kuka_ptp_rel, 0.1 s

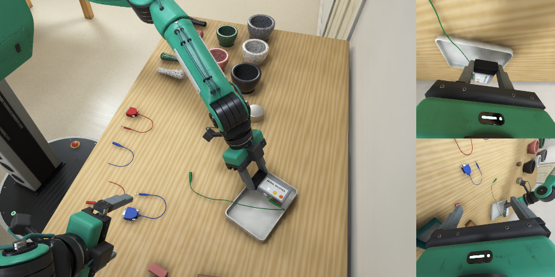R joints 77 48 -71 79 -62 76 -154, 686 -238 995, 1 69 -72, 1 72 69, 110. L joints 91 5 -119 43 99 -43 28, 880 61 862, 49 -13 -86, 24 97 -1, 50. Torso joints 605. Camera 943 -374 1579, -26 55 -79, 91 42 0

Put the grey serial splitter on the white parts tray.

L: PTP_REL {A1 0.05, A2 0.11, A3 0.01, A4 0.17, A5 -0.08, A6 0.10, A7 0.27}
L: GRIP(40.1)
